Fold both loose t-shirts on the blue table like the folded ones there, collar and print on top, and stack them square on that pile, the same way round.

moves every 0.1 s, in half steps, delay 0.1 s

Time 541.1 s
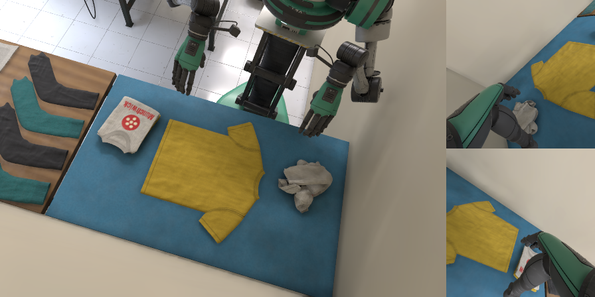C568 R493683380499600501459500409096t515488623i521606624m504606625r487607622l472604602e473676471 L587683350500600500540500591096t515512623i521394624m504394625r487393622l472396602e653696387

hold
B500497501
B501488504
R498500502 B503476509
B505464513
B506455515
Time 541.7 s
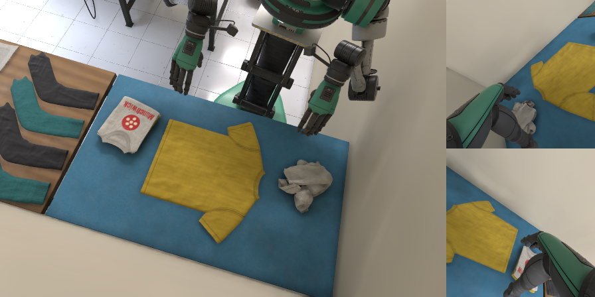C568 R490683380499600501461500408096t515488623i521606624m504606625r487607622l472604602e468676471 L584683351499600500539500592096t515512623i521394624m504394625r487393622l472396602e650696389

L490498503 B507448517
B507444519
B507443520
B507445519
B507450518
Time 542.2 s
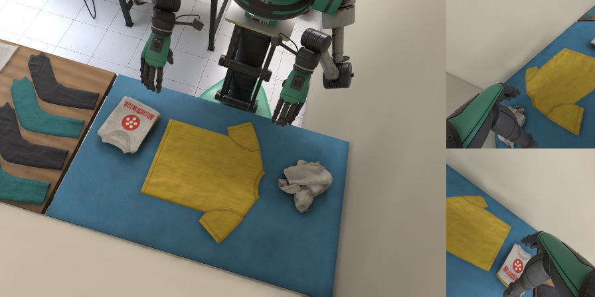C568 R464683382499600500468500405096t515488623i521606624m504606625r487607622l472604602e436676470 L560683360500600500532500595096t515512623i521394624m504394625r487393622l472396602e623696403

B506457516
B504466512
B502476508
B501488504
hold
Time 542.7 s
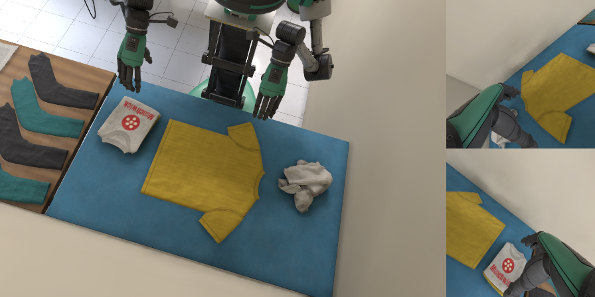C568 R451683381500600500471500404096t515488623i521606624m504606625r487607622l472604602e420676468 L548683363500600500528500596096t515512623i521394624m504394625r487393622l472396602e610696409

hold
hold
hold
hold
hold
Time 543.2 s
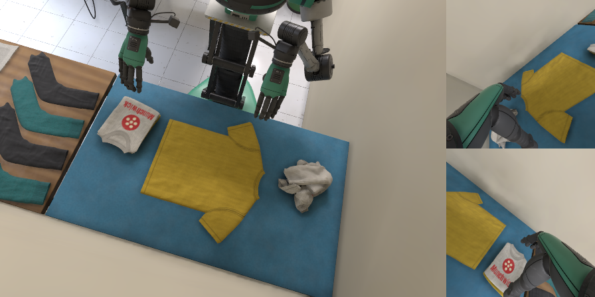C568 R452683381499600501471500404096t515488623i521606624m504606625r487607622l472604602e420676468 L549683363500600500528500596096t515512623i521394624m504394625r487393622l472396602e610696409

hold
hold
hold
R508508497t500501500i500499500m500499500r500499500l500499500 L499508504t500499500i500501500m500501500r500501500l500501500
R515516492t500506501i500494501m500493500r500493500l500495503 L497518508t500494501i500506501m500507500r500507500l500505503e521500509
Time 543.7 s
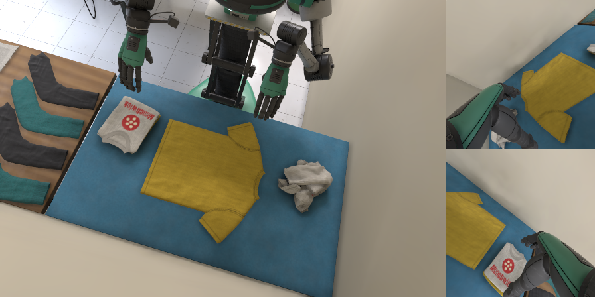C568 R452683381499600500471500404096t515488623i521606624m504606625r487607622l472604602e420676468 L549683363500600500528500596096t515512623i521394624m504394625r487393622l472396602e610696409

R522522489t500512501i500489501m500488500r500488500l500492504 L497526508t500489501i500511501m500512500r500512500l500508504e535494509
R524526487t500515501i500486501m500488500r500488500 L499530508t500485501i500514501m500512500r500512500e539490510
R526530487t500513500i500488500m500488500r500488500l501493503 L499534510t500487500i500512500m500512500r500512500l500507503e538492513
R528532486t500512500i500489500m500488500r500488500l501493503 L498536512t500488500i500511500m500512500r500512500l500507503e530500518
R528536486t500513500i500489500m500488500r500488500l500489503 L496538512t500487500i500511500m500512500r500512500l500511503
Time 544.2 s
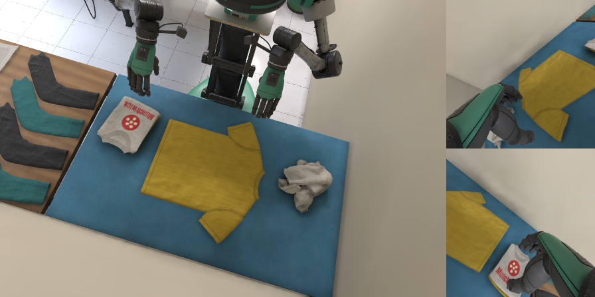C568 R458690378499600501471500404069t515505624i521588626m504590625r488590622l472594607e423679465 L548691365500600500528500596069t515495624i521412626m504410625r488410622l472406607e618695412

R530540486t500513500i500488500m500488500r500488500l500486502 L496542512t500487500i500512500m500512500r500512500l501514502
R530542486t500511500i500488500m500488500r500488500l500488500 L496546512t500499500i500500499m500501500r500506500l500509500
R528544486t500499500i500499500m500499500r500494500l500492499 L499548510t500490498i500505499m500503499r500505500l500507499
R528546486t501509498i500494499m500497499r500495500l500493500 L499548510t500501500i500503500m500503500r500502500l500499500
R526548487t500499500i500497500m500497500l500499500 L496548512t500497500m500505500r500504500l500503500
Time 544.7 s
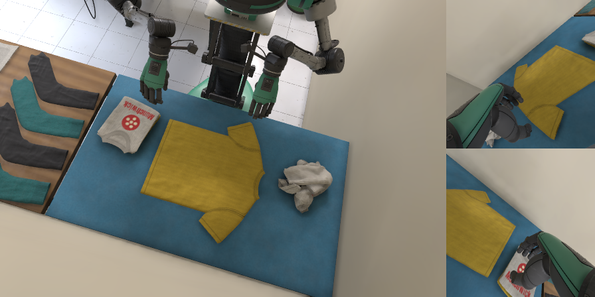C568 R466702374499600501471500404042t515518624i521575626m504576625r488574622l473576609e427684462 L548703368500600500528500596044t515481624i521422625m504421625r488423622l473421609e622698418

R524548487498498498500t500503500i500496500m500495500l500497500 L497550510t500500501i500503501m500504501l500503500
R522550489m500500501r500499500 L499552508t501488498i500506499m500502499
R519550491t501518496i500491498m500497499 L499552508t502474493i500513497m500506498
R515552492t500501500i500499500m500498500 L497552506t500501500i500499500m500501500
R513552494t500505499i500497499m500497499 L497550506t499510502i500495501e504514529
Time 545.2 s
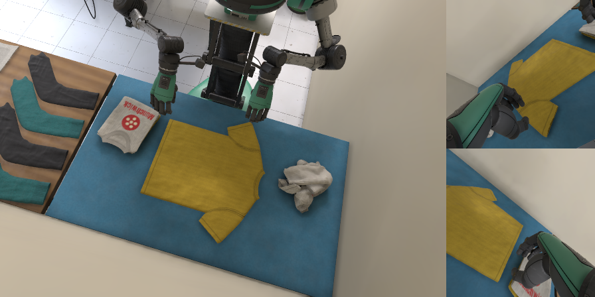C568 R472715371500600500472500404024t516530623i521566625m504571625r488571622l472573609e431689462 L547717371500600500528500596019t516465621i521434624m504428624r488426622l473424609e626701426

R509550495t499493502i500504501m500500501 L499550504
R504550499 L499550504
R502550498 L500548502
R502548498t500498500 L500546500
R502546500i500501500m500500499 L500544500
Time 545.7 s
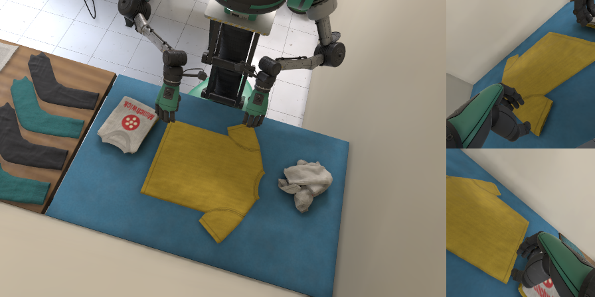C568 R474729370500600500473500404031t515524624i521570625m504571626r488571622l472573609e434694464 L546731372500600500528500596038t515479624i521427625m504427625r488426622l473424609e628703432

R500546500 L500542500500498500500
R500542500e501506506 L500538500
R498538500e501504506 L500536500
R498536500e503506506 L500532502
R500532500 L500528500
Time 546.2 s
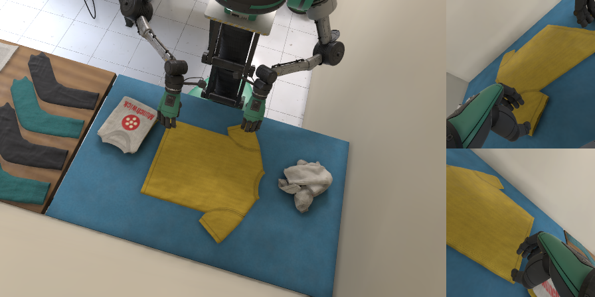C568 R474741370500600500473500404032t515523624i521570625m504571625r488571622l472573609e435696466 L546742372500600500527500596038t515479624i521427625m504427625r488426622l473424609e628705436

R500526500 L500522500
R500514500 L502512500
L502504500
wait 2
R500502500 L500502500
R500506500 L500506498
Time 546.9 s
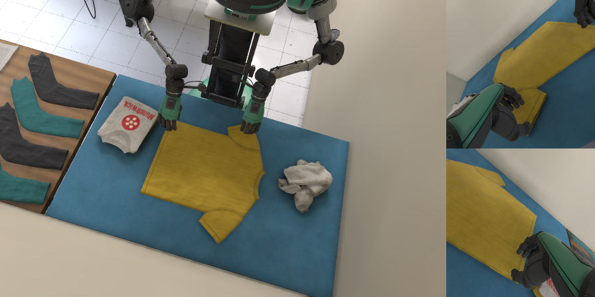C568 R474746370500600500473500404032t515523624i521570625m504571625r488571622l472573609e436697467 L547746372500600500527500596038t515479624i521427625m504427625r488426622l473424609e628705437

R500510500 L503510496
R500512500 L503512496
R500514500 L503514496
R500514500 L503514496
R500512500 L503512496
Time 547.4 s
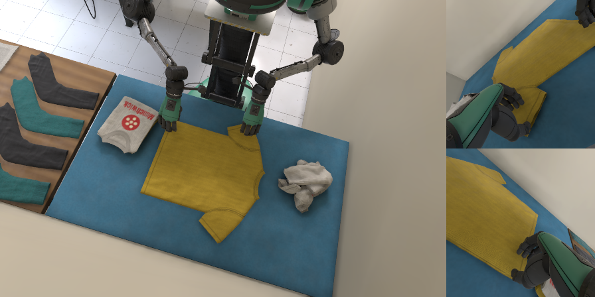C568 R474748370500600500473500404032t515523624i521570625m504571625r488571622l472573609e437698467 L547748371500600500527500596038t515479624i521427625m504427625r488426622l473424609e628706438

R500512500 L503512496
R500510500 L503512496
R500508500 L503508496
hold
hold
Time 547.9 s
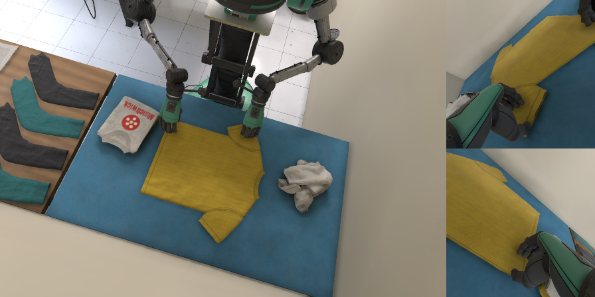C568 R474752370500600500473500404032t515523624i521570625m504571625r488571622l472573609e438699468 L548752370500600500527500596038t515479624i521427625m504427625r488426622l473424609e628706438

R500500500 L500500500
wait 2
R502502500 L500502500
R502504500 L500504500
R500504500 L500506502
R498504500 L500506502
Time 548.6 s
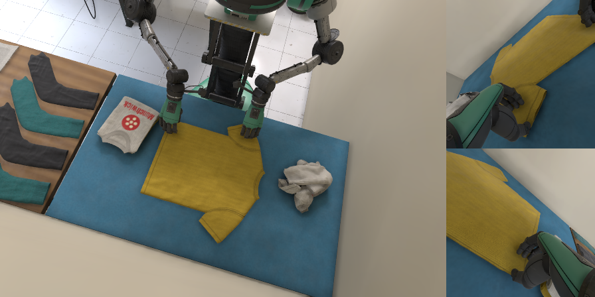C568 R474752370500600500473500404032t515523624i521570625m504571625r488571622l472573609e438699468 L548752369500600500527500596038t515479624i521427625m504427625r488426622l473424609e628706438

R500504500
R500502500
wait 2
R500500500 L500506500
R500502500 L500508500
R500504500
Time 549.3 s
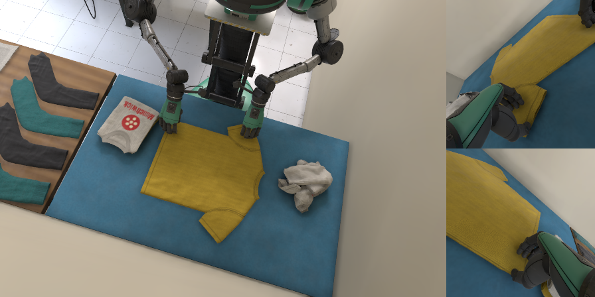C568 R474753370500600500473500404032t515523624i521571625m504571625r488571622l472573609e438699468 L548752369500600500527500596038t515480624i521427625m504427625r488426622l473424609e628706438

R500504500 L502510502t501500501i500499501
Lm500499501
hold
Rm500499501
Ri500499500 Lt501501500
Li501499500m500499500
Rt500502500i500497500m500497500r500497500l500497500 Lt501496500i500504500m500503500r500503500l500503500
Rt500504500i500495500m500494500r500495500l500495500 Lt500495500i500506500m500505500r500505500l500505500
Rt500504500i500495500r500495500l500495500 Lt500494500i500506500m500505500r500505500l500505500
